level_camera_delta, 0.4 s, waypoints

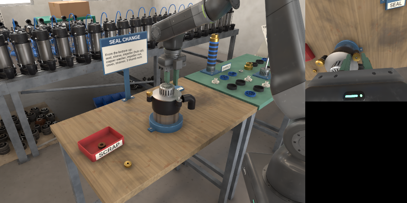R 76 377 833, 0 100 0, 82 0 57, 33. Camera 534, 0 49 87, 100 1 0

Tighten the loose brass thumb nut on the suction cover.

R500501500500391500500
